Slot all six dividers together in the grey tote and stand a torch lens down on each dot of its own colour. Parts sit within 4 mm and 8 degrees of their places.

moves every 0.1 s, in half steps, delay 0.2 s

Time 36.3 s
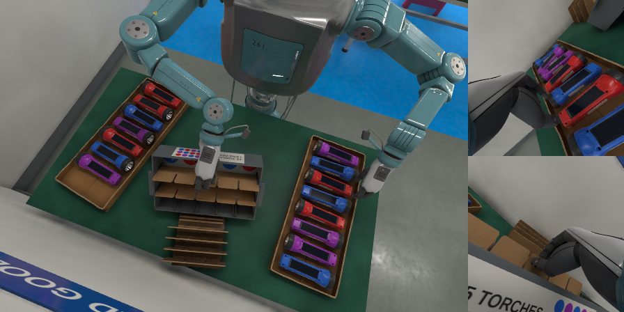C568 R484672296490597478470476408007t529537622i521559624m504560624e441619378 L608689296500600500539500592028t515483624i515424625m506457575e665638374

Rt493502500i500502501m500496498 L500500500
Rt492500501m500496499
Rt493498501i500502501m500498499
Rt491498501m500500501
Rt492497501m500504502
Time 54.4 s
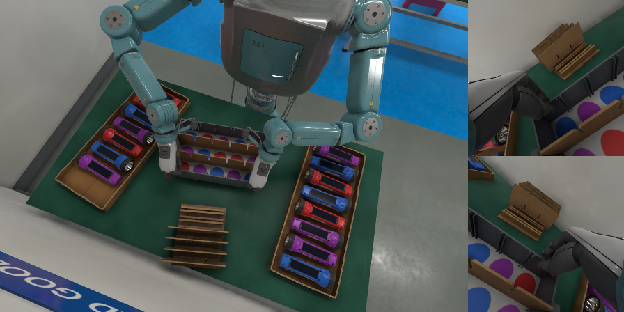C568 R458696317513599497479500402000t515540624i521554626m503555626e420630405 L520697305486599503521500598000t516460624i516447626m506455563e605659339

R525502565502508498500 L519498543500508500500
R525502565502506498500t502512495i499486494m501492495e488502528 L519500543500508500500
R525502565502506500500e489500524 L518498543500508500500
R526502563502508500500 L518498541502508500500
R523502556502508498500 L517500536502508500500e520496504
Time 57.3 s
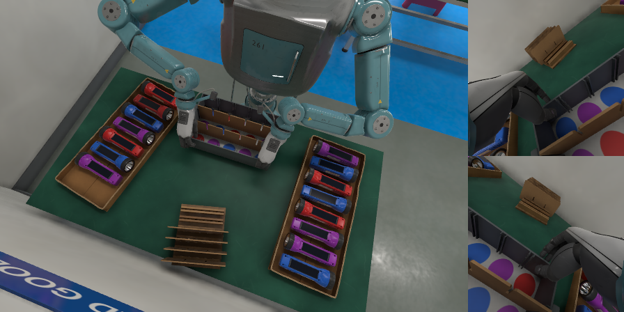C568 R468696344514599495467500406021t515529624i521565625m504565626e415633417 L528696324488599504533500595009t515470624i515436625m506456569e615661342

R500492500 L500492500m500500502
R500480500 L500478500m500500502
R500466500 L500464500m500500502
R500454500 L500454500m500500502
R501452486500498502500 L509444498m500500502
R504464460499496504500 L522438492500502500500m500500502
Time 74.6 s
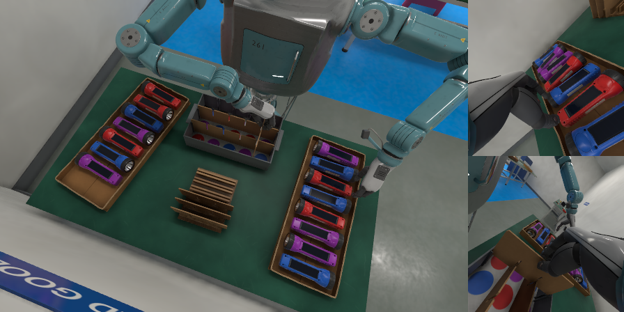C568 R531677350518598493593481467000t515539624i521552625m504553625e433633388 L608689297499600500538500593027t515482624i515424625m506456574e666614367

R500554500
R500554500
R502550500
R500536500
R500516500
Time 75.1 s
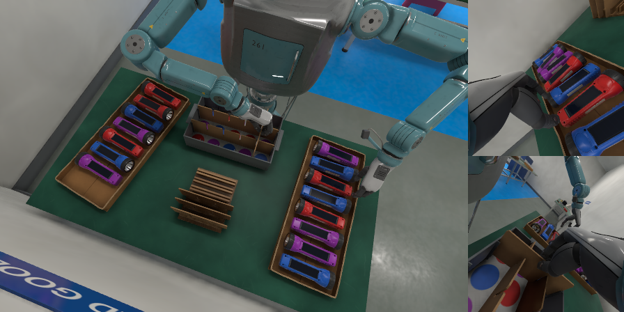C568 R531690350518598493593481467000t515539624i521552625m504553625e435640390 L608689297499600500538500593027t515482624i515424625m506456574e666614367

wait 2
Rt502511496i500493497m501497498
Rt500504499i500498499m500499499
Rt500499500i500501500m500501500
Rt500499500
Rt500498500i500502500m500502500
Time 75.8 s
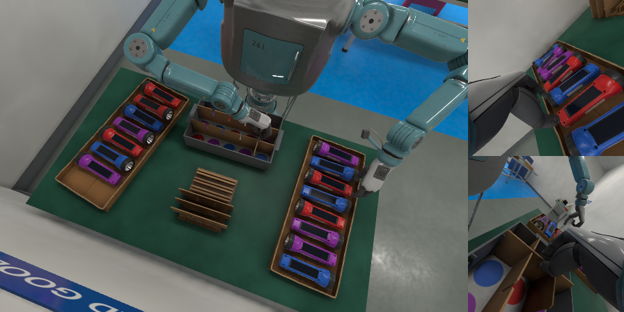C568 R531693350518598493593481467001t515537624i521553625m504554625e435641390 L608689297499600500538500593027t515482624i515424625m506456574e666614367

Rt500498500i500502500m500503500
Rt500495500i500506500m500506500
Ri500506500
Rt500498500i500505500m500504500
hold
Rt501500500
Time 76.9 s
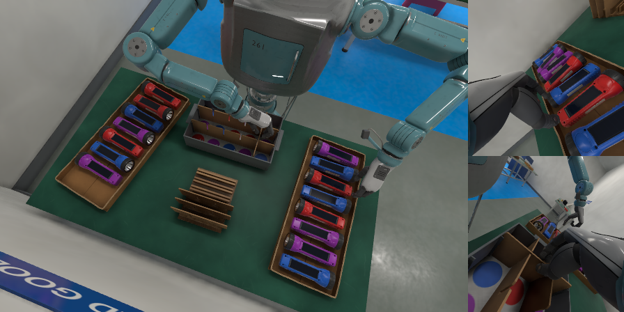C568 R530690350518598493593481467013t515533624i521561625m504561625e434639390 L608689297499600500538500593027t515482624i515424625m506456574e666614367

R476474470498522498500
R466488460498532498500
R461500455498536500500
R461502451498538500500
R459502450498538500500
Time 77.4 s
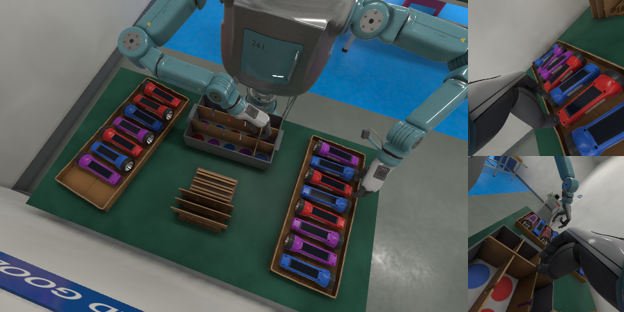C568 R525683343517598489585479452013t515533624i521561625m504561625e431638392 L608689297499600500538500593027t515482624i515424625m506456574e666614367

R459504452498538500500
R461504453498538500500
R461502451498538500500
R461502451496536499500e505512503
R461502451496536499500e506512501
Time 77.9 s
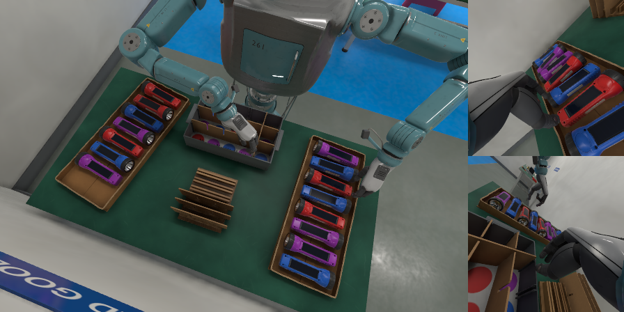C568 R514684330513598482564478426013t515533624i521561625m504561625e431643395 L608689297499600500538500593027t515482624i515424625m506456574e666614367

R459502450498538498500e511514498
R461502451498538498500e513516495
R461504451498538500500
R461504451498538502500
R461502451496538499500
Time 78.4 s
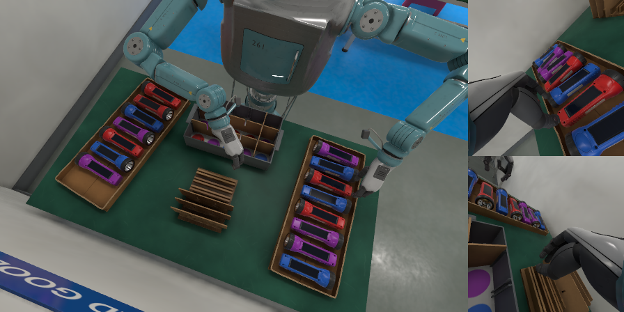C568 R503684316507597477535476409013t515533624i521561625m504561625e434647395 L608690297499600500538500593027t515482624i515424625m506456574e666614367

R461502451496536499500
R459502450498536500500
R461502451498538500500
R461502451498538500500e530502476
R461504451498538500500e530498474
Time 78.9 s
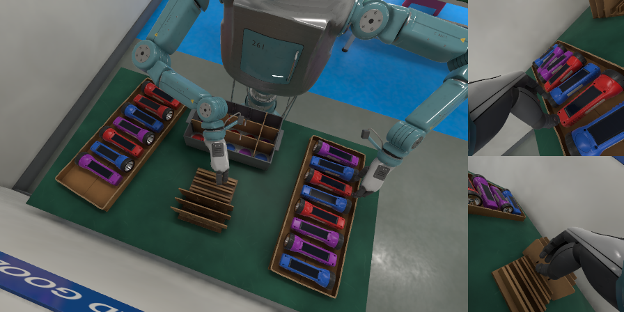C568 R492685303500597474502474403013t515533624i521561625m504561625e441650390 L608689297499600500538500593027t515482624i515424625m506456574e666614367

R463502453498536500500
R469502461498530500500
R478500471498522500500
R487500483498512502500
hold
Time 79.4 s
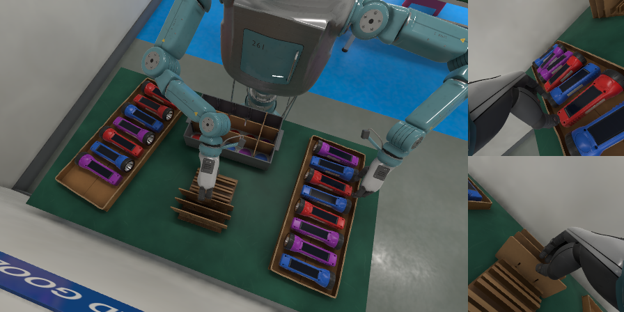C568 R483685291493596475472473408013t515533624i521561625m504561625e449649384 L608690297499600500538500593027t515482624i515424625m506456574e666614367

hold
hold
R500514502
R500528500500502500500
R500534500
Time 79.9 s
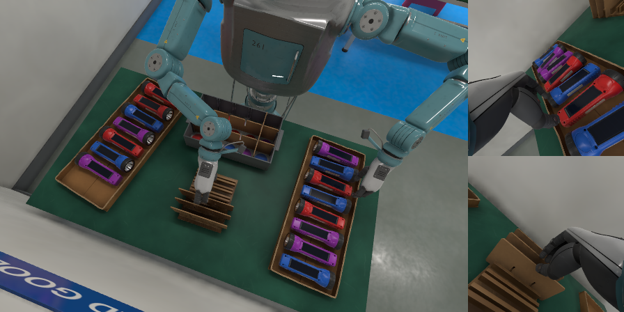C568 R482685290491596474469472409013t515533624i521561625m504561625e449650384 L608689297499600500538500593027t515482624i515424625m506456574e666614367

R500528500
R500518500
hold
hold
hold
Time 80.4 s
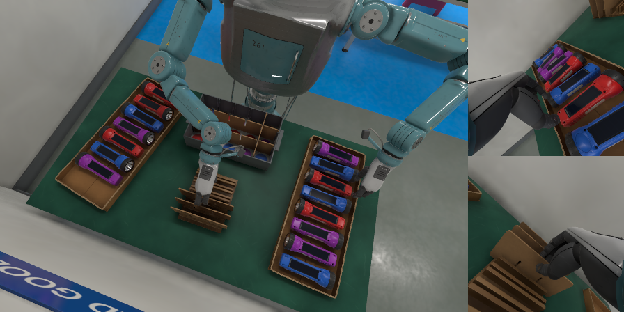C568 R482692290491596474468472409013t515533624i521561625m504561625e451652385 L608689297499600500538500593027t515482624i515424625m506456574e666614367

Rt500504500i500496500m500496500
hold
Ri500496500m500496500
Rt500503500i500495500m500496500
Rt500503500m500496500
Rt500503500i500495500m500495500
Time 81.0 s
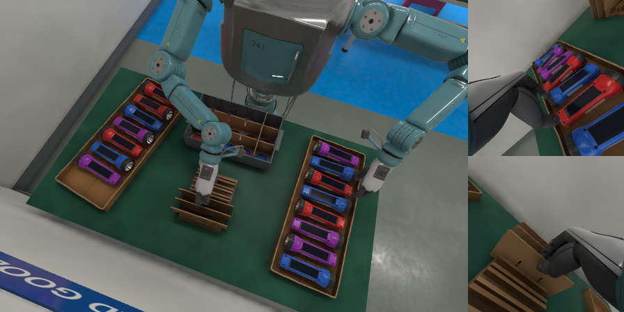C568 R482692290491596474468472409004t516537624i521556625m504556625e451652385 L608689297499600500538500593027t515482624i515424625m506456574e666614367

Rt500499500i500498500m501500500
Rt500505498i500496498m500499499
Rt501512496i500493497m500498498
Rt501515494i499492496m500496498
Rt501514495
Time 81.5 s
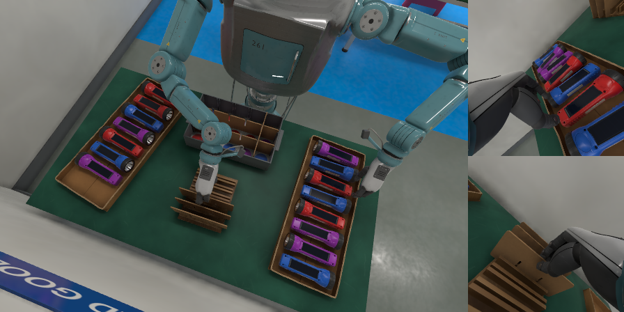C568 R482692290491596474468472409000t515538624i521552625m504554625e451652385 L608690297499600500538500593027t515482624i515424625m506456574e666614367

Ri499491496m500496498
hold
R500498500
R500482500504500499500
R498456498509500496500
R502430502515498495500e490456479
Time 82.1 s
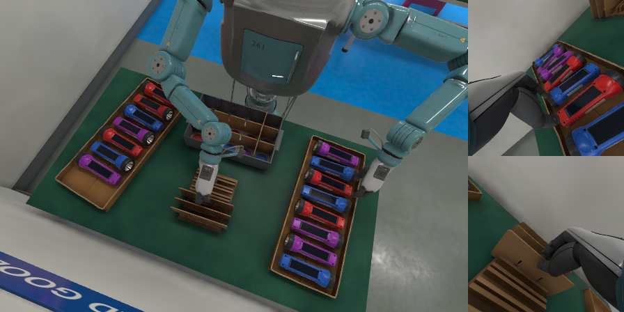C568 R482692290491596474468473409000t515540623i521553625m504553625e451652384 L608690297499600500538500593027t515482624i515424625m506456574e666614367

R507412514518494494500e486446479
R517410536515488495500e477456491
R528424561509482498500e468474507
R534446571502474500500
R533466568500466500500
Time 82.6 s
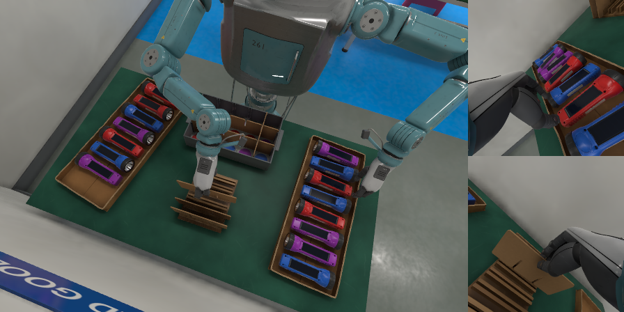C568 R485672295496599486473485405000t515540623i521553625m504553624e446642382 L608690297499600500538500593027t515482624i515424625m506456574e666614367

R530484562502464500500
R526494552502462500500
R525500548500462498500
R523502546500462498500
R523502548500462500500
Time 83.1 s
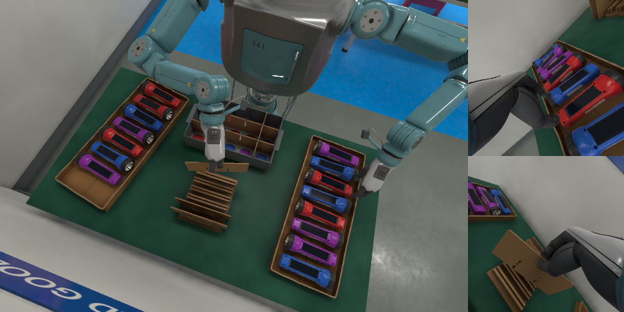C568 R493665312500599486504486401000t515540623i521553625m504553624e437642389 L608690297499600500538500593027t515482624i515424625m506456574e666614367

R523502546500462500500
R523500546502464498500
R523500546502464498500e477490520
R523500546500462500500
R521500545500462500500
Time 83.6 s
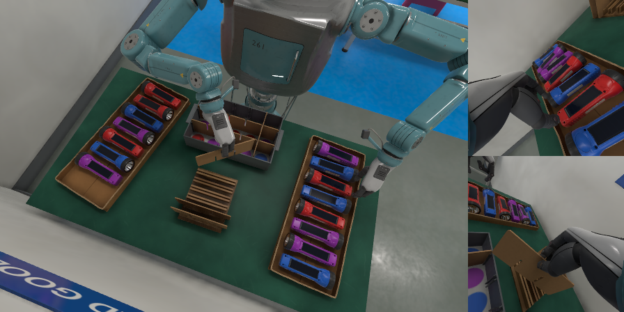C568 R499666324505599487537486408000t515540623i521553625m504553624e431642396 L608689297499600500538500593027t515482624i515424625m506456574e666614367

R523502546500464500500
R523502546500464500500
R523502546500462500500
R523500546502462500500
R521500545502462500500
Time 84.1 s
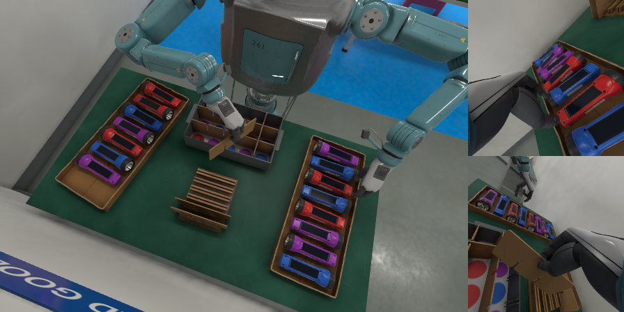C568 R505666337509599489566485426000t515540623i521553625m504553624e427641400 L608690297499600500538500593027t515482624i515424625m506456574e666614367

R523500546500462498500
R523502546500464498500
R523502546500464500500
R520500541500466500500
R516500532500474500500
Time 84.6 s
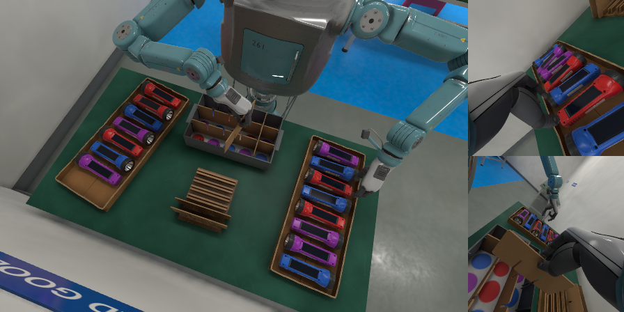C568 R511666349513599493587485452000t515540623i521553625m504553624e426640401 L608689297499600500538500593027t515482624i515424625m506456574e666614367

R510500521502484500500
R504500509502492500500
hold
hold
R500502500
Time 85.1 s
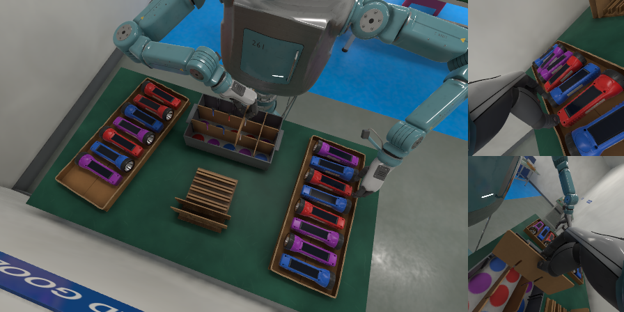C568 R514666355514599495594486468000t515540623i521553625m504553624e426640400 L608690297499600500538500593027t515482624i515424625m506456574e666614367

R502510500499500496500
R502520500496500491500
R500520500
R500518500498500498500
R500520500
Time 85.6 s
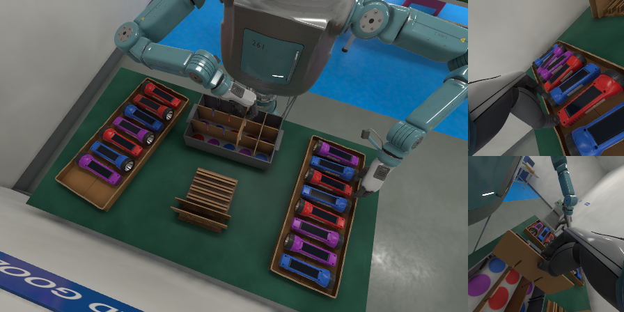C568 R515669355518598493593481468000t515540623i521553625m504553624e426643403 L608689297499600500538500593027t515482624i515424625m506456574e666614367

R500524500
R500528500
R500532500
R500522500
hold
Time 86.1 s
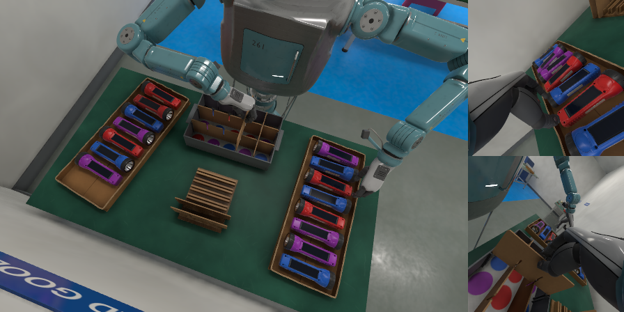C568 R515676355518598493593481468000t515540623i521553625m504553624e426646405 L608689297499600500538500593027t515482624i515424625m506456574e666614367

R500500500
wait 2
R500510500
R500530500
R500548500
R500554500
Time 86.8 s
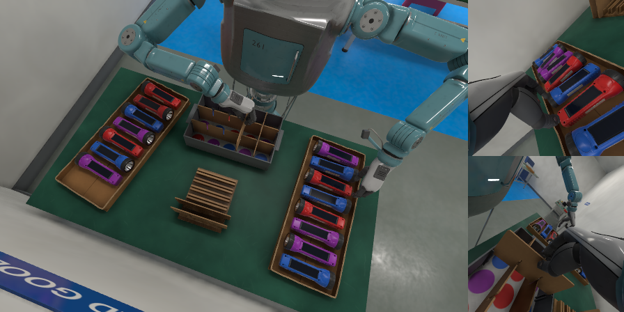C568 R515680355518598493593481468000t515540623i521553625m504553624e427648406 L608689297499600500538500593027t515482624i515424625m506456574e666614367

R500554500
R500550500
R500536500
R500518500
hold
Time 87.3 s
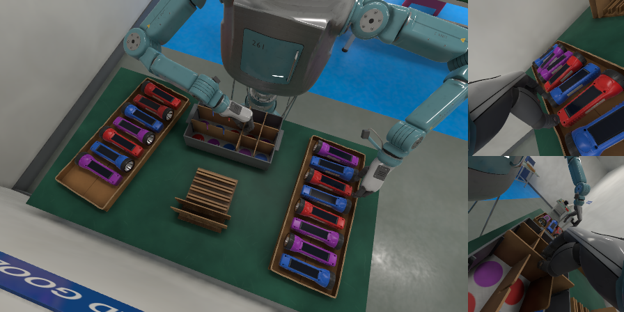C568 R515693355518598494593481468000t515540623i521553625m504553624e428653409 L608690297499600500538500593027t515482624i515424625m506456574e666614367

hold
Rt501507498i500495498m500498499
Rt501500500i500499500m500499500
Rt500499500i500501500m500501500
Rt500499500i500502500m500502500
Rt500498500i500502500m500503500
Rt500497500i500503500m500503500
Rt500497500i500503500m500503500
Ri500505500m500504500
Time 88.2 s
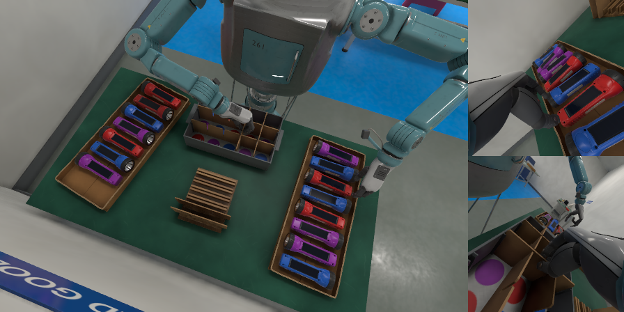C568 R515693355518598493593481468004t515537624i521555625m503556625e429653409 L608690297499600500538500593027t515482624i515424625m506456574e666614367

Rt500498500
hold
R500492500
R500480500i500501500
R500470500t500499501m501501501
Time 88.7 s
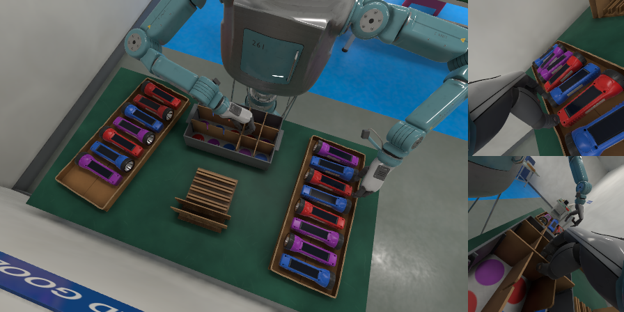C568 R515693355518598494593481468012t515534624i521560625m503560625e428653409 L608689297499600500538500593027t515482624i515424625m506456574e666614367

R500462500
R494460491500506500500
R485468472498518498500
R479482457498528498500
R475494446498534500500
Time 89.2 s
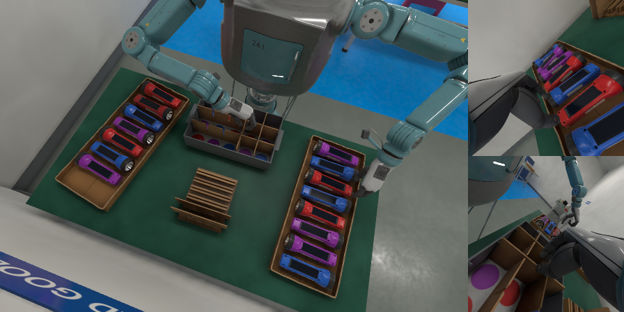C568 R514685354518598493592481465014t515533625i521561625m504561626e427650408 L608689297499600500538500593027t515482624i515424625m506456574e666614367

R472500441498536500500
R470502440498538500500
R470502440498538500500
R472502441496538499500
R472502441496538499500
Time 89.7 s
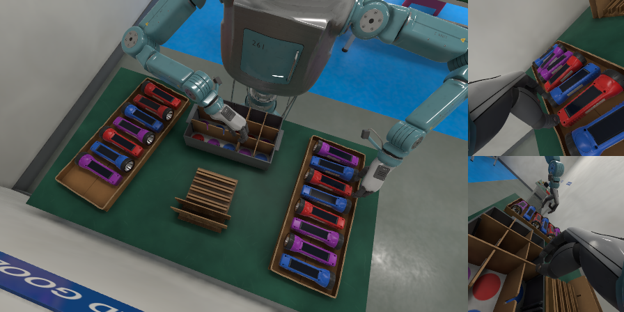C568 R507683339515598486576480438014t515533625i521561625m504561626e428651407 L608689297499600500538500593027t515482624i515424625m506456574e666614367

R472502441498538500500
R472502441498538500500
R472502441496536499500
R472502441496538499500
R472504441498538500500
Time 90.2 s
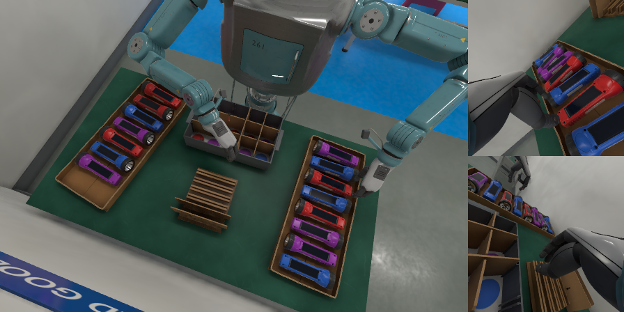C568 R499684323510597480551478417014t515533625i521561625m504561626e433655404 L608690297499600500538500593027t515482624i515424625m506456574e666614367

R472502439498538500500
R472502439496538499500
R472502441496538499500e531504470
R474502441498538500500
R474500439498536500500
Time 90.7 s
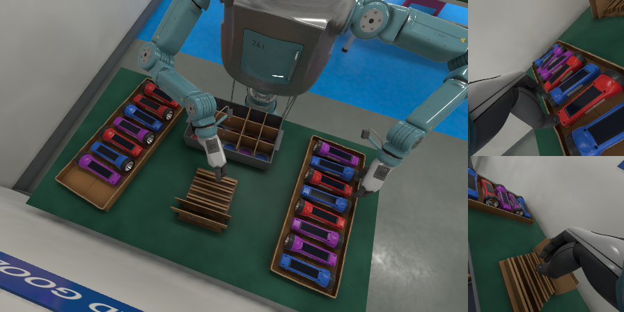C568 R491685306504597476519475405014t515533625i521561625m504561626e441658397 L608690297499600500538500593027t515482624i515424625m506456574e666614367

R472502439498536500500
R472502441496538499500
R472502441496538499500
R477502446498534502500
R481500457498526502500
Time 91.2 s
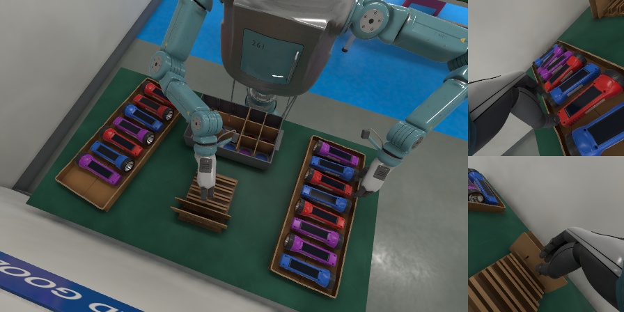C568 R483685290496597474485474405014t515533625i521561625m504561626e453658387 L608689297499600500538500593027t515482624i515424625m506456574e666614367

R487500473498518500500
R494500489
hold
hold
hold
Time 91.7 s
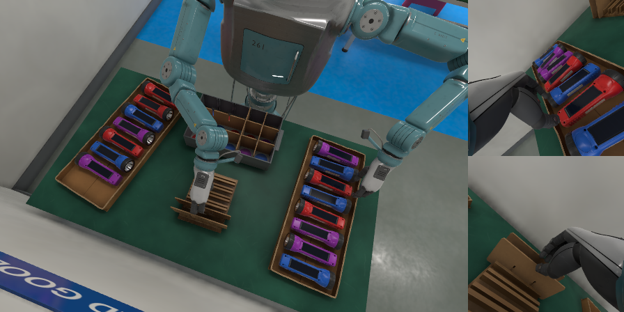C568 R479685282492596474469473409014t515533625i521561625m504561626e459656383 L608689297499600500538500593027t515482624i515424625m506456574e666614367

R500514498500500502500
R500528498500502502500
R500534500
R500530500
R502518500
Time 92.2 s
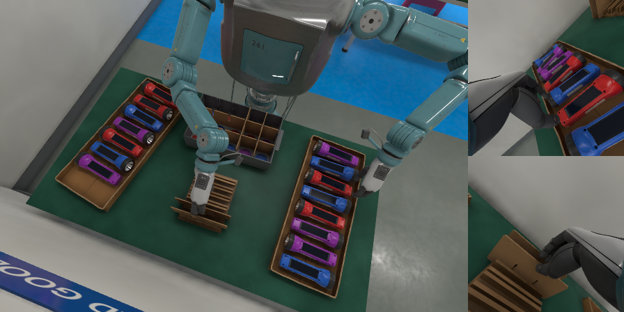C568 R479690282490596474468472409014t515533625i521561625m504561626e460657383 L608690297499600500538500593027t515482624i515424625m506456574e666614367

hold
R500500500
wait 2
Rt500506500i500496501m500494500
hold
Rt500506500i500494500m500494500
Rt500506499i500492499m500494499
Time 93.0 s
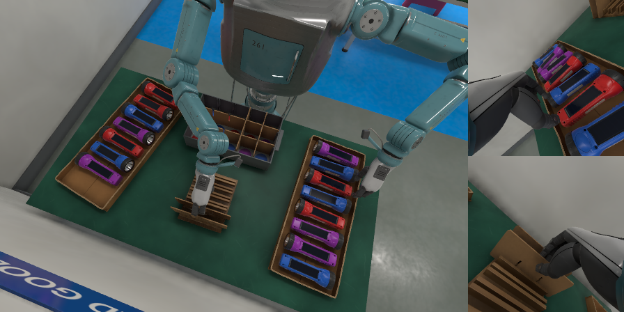C568 R479692282491596474468472409009t515535625i521560626m504559626e461658384 L608689297499600500538500593027t515482624i515424625m506456574e666614367

Rt500503499i500495499m500499499
Rt501507497i499496498m500498498
Rt501513495i499493497m500497498
Rt502516494i499491496m500495498
R500484500502500498500
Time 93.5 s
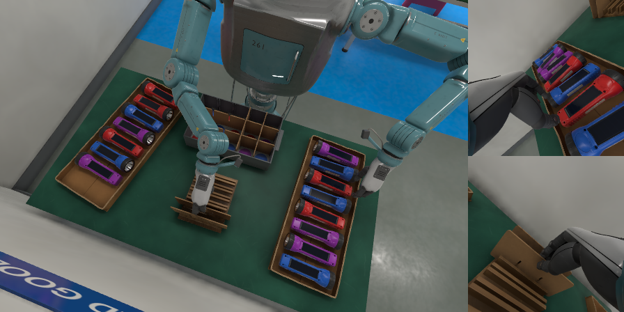C568 R479692282491596474468472409000t515540624i521554625m504555625e461658384 L608690297499600500538500593027t515482624i515424625m506456574e666614367

R500456498509500496500t502514495
R501428504515498495500e489458475
R504412517520494494500e483452476
R508412540515490495500e471468492
R516426567509482498500e458492516
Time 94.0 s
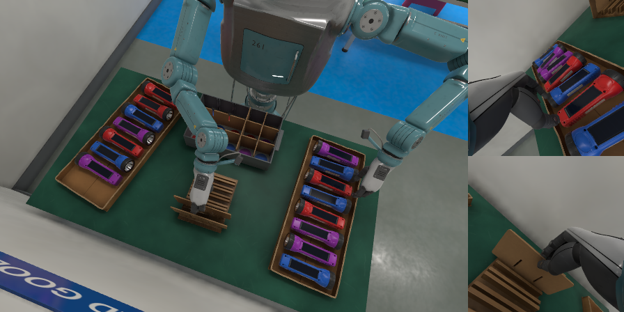C568 R480681283493598481469480407000t515541624i521554625m504554625e458651380 L608689297499600500538500593027t515482624i515424625m506456574e666614367

R519448582504474501500e450508532
R519466584502468500500e449514538
R517482575500464500500e452514541
R515494565500462500500
R514500558502462500500
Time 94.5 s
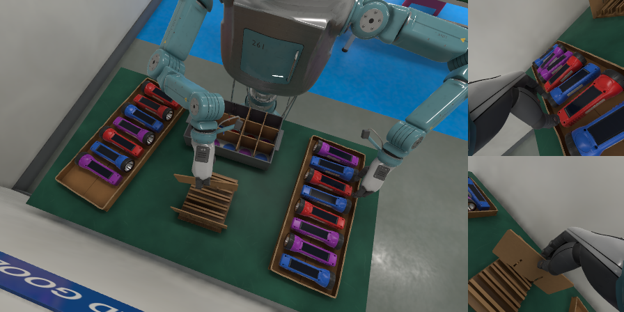C568 R484666302498599486489485402000t515541624i521554625m504554625e446652387 L608690298499600500538500593027t515482624i515424625m506456574e666614367

R514504558502462498500
R513504556500462498500
R513502556500462500500
R513500556502462500500
R513502556502462500500
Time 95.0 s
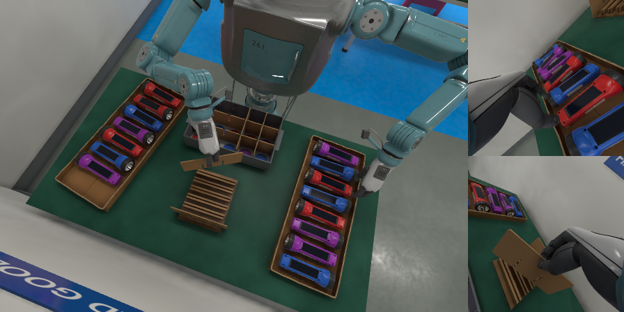C568 R488666317503599485524485404000t515541624i521554625m504554625e437654398 L608690297499600500538500593027t515482624i515424625m506456574e666614367

R513502554500462498500
R513500554500464498500
R513500556502464500500
R513502556502462500500
R513502556502462500500
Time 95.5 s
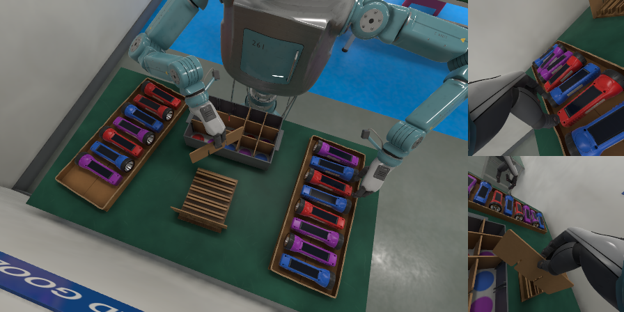C568 R492666332507599487555485417000t515541624i521554625m504554625e430653406 L608689297499600500538500593027t515482624i515424625m506456574e666614367

R513500554500462498500
R513500554500462498500
R513502556500462500500
R515502556502462500500
R513502554502464500500
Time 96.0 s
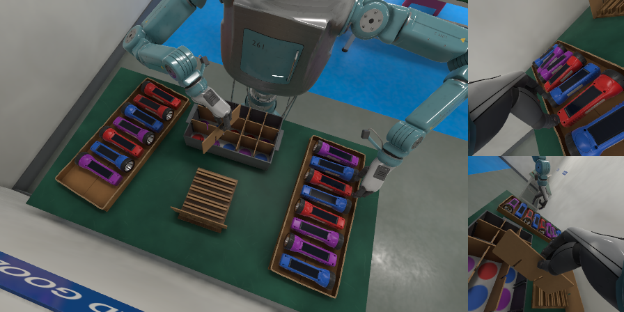C568 R495666347511599491580485441000t515541624i521554625m504554625e426652413 L608689297499600500538500593027t515482624i515424625m506456574e666614367

R512500548502468500500
R510500539500474500500
R507500526500482500500
Rt501514495
R500500502502498500500
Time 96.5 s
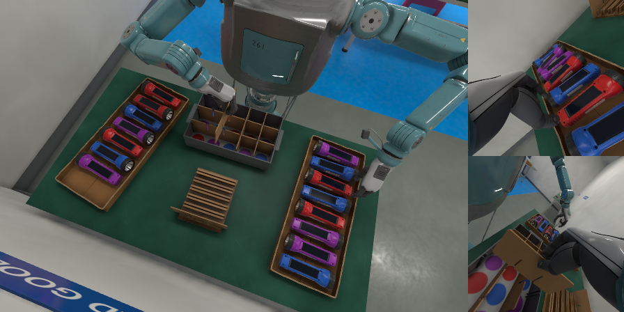C568 R499666360513599494593486467000t515541624i521554625m504554625e425652415 L608689297499600500538500593027t515482624i515424625m506456574e666614367

hold
hold
R500502500
R500510500497500495500
R500520502495500493500
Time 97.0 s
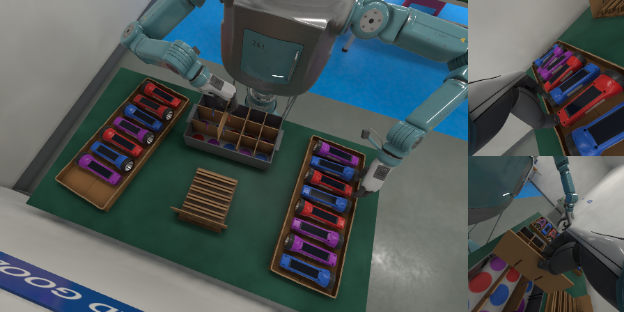C568 R499667360513599495594486468000t515541624i521554625m504554625e425652415 L608689297499600500538500593027t515482624i515424625m506456574e666614367

R498520502497502493500
R498516502
R500518500500500500500
R500524500
R500530500
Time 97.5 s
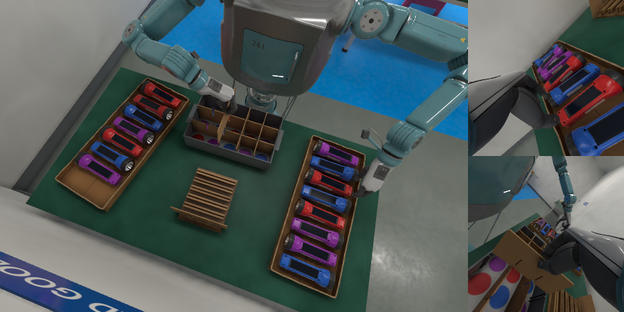C568 R499671361517598493593482468000t515541624i521554625m504554625e425654419 L608689297499600500538500593027t515482624i515424625m506456574e666614367

R500532500
R500522500
R500508500
hold
hold
